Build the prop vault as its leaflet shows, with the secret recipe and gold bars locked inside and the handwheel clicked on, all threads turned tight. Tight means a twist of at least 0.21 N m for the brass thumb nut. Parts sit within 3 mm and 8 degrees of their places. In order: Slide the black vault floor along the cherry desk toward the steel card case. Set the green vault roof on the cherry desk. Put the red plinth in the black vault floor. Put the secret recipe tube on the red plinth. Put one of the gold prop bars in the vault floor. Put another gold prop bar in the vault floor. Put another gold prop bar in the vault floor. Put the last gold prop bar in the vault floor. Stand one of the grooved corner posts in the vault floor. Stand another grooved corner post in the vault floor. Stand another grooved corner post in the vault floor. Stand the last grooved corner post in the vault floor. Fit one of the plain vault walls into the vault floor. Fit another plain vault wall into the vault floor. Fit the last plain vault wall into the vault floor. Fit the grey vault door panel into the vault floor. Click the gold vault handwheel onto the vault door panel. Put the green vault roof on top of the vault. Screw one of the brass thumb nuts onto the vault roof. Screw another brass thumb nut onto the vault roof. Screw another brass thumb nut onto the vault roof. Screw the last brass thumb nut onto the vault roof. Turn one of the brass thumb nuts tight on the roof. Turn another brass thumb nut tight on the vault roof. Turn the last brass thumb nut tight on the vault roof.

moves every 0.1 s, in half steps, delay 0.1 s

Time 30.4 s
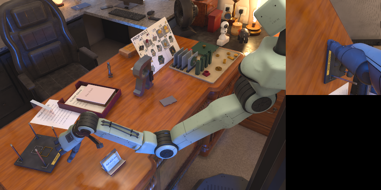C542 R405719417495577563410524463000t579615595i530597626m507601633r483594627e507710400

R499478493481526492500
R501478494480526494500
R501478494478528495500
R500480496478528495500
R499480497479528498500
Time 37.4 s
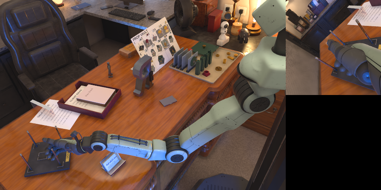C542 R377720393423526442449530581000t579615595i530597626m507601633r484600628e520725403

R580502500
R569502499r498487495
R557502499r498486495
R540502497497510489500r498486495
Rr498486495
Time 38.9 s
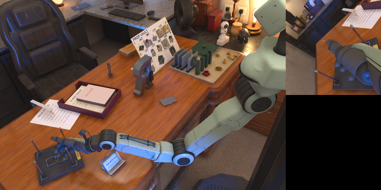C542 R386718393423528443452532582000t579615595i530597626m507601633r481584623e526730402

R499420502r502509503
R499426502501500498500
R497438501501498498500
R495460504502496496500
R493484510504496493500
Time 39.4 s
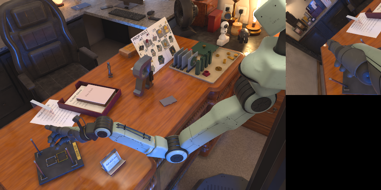C542 R385699394423530444453533582000t579615595i530597626m507601633r483594627e518723402

R487498511504494488500
R487502511506494489500
R488504514507494490500
R488506514508492489500
R486504513508492489500
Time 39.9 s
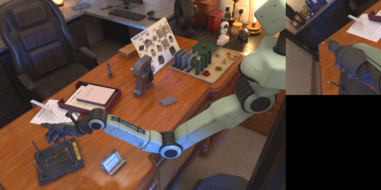C542 R382699397429540441451533581000t579615595i530597626m507601633r483594627e513717404

R487504511508492489500
R489504512510494490500
R488504514510494490500
R488506514509492491500
R486504513511492492500
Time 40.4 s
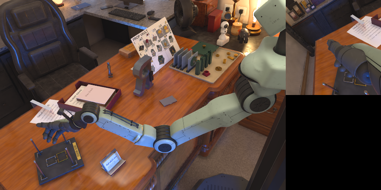C542 R379701400438552440449531580000t579615595i530597626m507601633r483594627e507710407

R487504511514492491500
R487502511514492491500
R489506512513492493500
R489504512514490494500
R487504511514490494500
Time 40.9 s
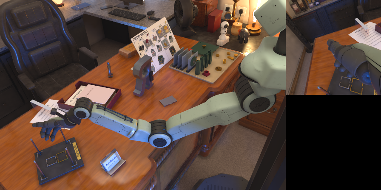C542 R376703404448563442444526579000t579615595i530597626m507601633r483594627e502703409

R486504513514492494500
R487506511516492495500
R487504511517490498500
R487506511517490498500
R486506513517490498500
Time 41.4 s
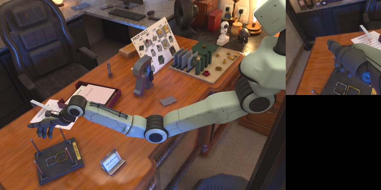C542 R373705407456573448438517576000t579615595i530597626m507601633r483594627e498696410

R487504511516488500500
R487504511516488500500
R489506512518490501500
R490506510517490502500
R489504508515490501500
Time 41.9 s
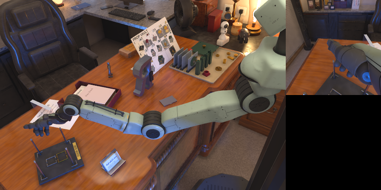C542 R370707411462582456430506571000t579615595i530597626m507601633r483594627e496691411

R492504507512492502500
R495502504
R499502502502498501500
hold
hold
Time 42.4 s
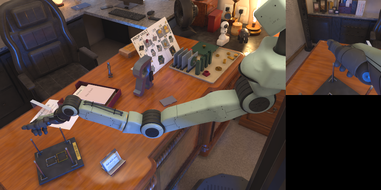C542 R368708412464584460426500567000t579615595i530597626m507601633r483594627e495689411

Rt500499500
Rt512487507i500507503m500503501r500501500
Rt522448526i499526507m499516502r500510503
Rt505406541i498545504m499531501r500523505
Rt460380534i498544497m499537497r501545501
Rt422390507i498528493m499536492r501543496
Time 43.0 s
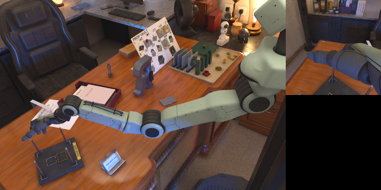C542 R368708412464584460426500567033t599568621i529623634m506617635r483605630e495690411

Rt434430490i499515494m500524493r501535491
Rt463467485m500514495r500518492
Rt490488490m500505498r500509495
Rt502497497
Rt503499498
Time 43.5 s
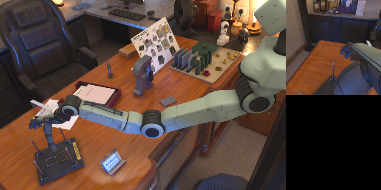C542 R368708412464584460426500567115t521456629i527655626m505656627r484655622e495690411

R500502500t496500498r500501500
R501514498t495500498
R500532496
R500548496
R499556497
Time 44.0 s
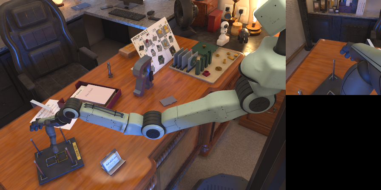C542 R368712412464584460426500567115t519456626i527655626m505656627r484657622e496691411

R500560500
R500562500
R500562500
R500560500
R502558501
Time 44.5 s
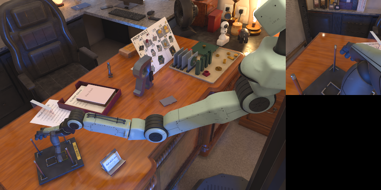C542 R368729411464584460426500567115t519456626i527655626m505656627r484657622e498696411

R502552501
R502542501
R502534501
R509522505
R518510509
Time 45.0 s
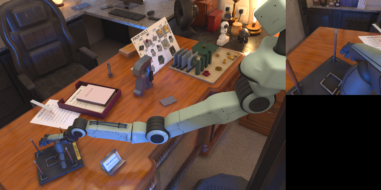C542 R369741412464584460426500567115t519456626i527655626m505656627r484657622e500699411

R523502512
R525500513
R529500518
R536500531500500500500
R542500541t500499499
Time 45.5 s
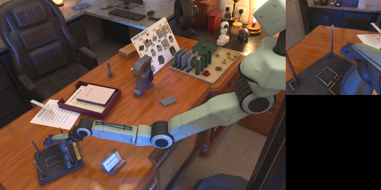C542 R374742413465585460425500566115t520457626i527655626m505656627r486655623e505707411

R551500553t497496497r496502498
R556498560t494493494
R555498562493504505500t493490492r494504497
R549498556492504507500t492489491r494504497
R541500550493504505500t493488491r493504497
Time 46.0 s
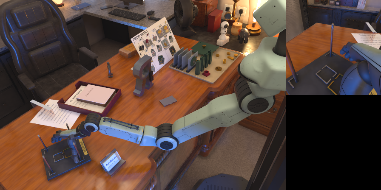C542 R383742418467586462424500565115t522462630i527655626m505656627r487654624e511715414

R530500537t493489490r493504496
Rt494489491r492504496
R516498525492504507500t495491492
R514498521t495492493
hold
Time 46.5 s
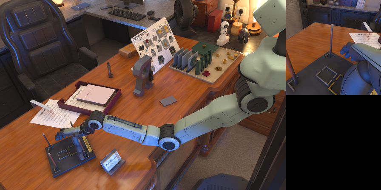C542 R387742422467586462423499564115t519456625i527655626m505656627r483657622e514718415

R514498521
R524498531r497502499
R537498541493506505500t497493493
R546500545494508503500
R548500546493510505500r496501499
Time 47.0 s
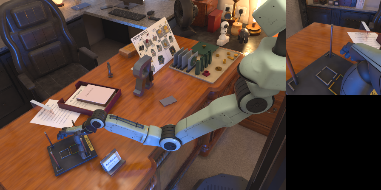C542 R390742424467586462424500564115t520456625i527655626m505656627r484657622e516720416

R549498549
R550498550493510508500t494493493
R548498551
R547498548492510507500
R544498544
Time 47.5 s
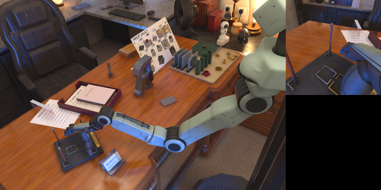C542 R397742429467587463425500567115t520456625i527655626m505656627r485656623e521724418

R543498542
R545498543493508508500r494503498
R550498545493510508500
R552498546493510510500r493503497
R551498544493510510500
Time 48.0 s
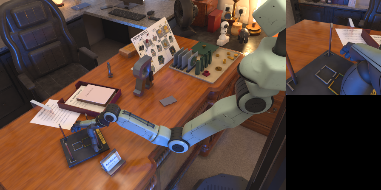C542 R405742434466587464427500569115t519456625i527655626m505656627r485656623e526728419

R547500539492510507500
R545500538
R548498537493510510500r494503497
R552498539
R556498539493510510500
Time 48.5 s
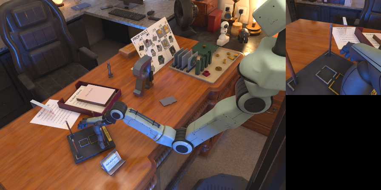C542 R411742438465587464429501570115t519456626i527655626m505656627r484656623e531732420

R554498538493510510500t496492493r494503497
R551498536493510508500
R550500534495510509500
R550498534494510511500
R551498532t496492493
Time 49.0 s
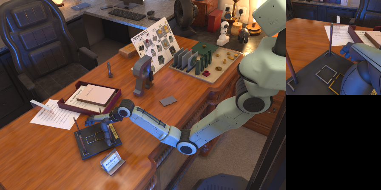C542 R421742443464587465431501572115t519456626i527655626m505656627r483656622e537736421

R554498531493508510500
R557498533493510510500r495503497
R557498533
R555498532
R552498530r495503498
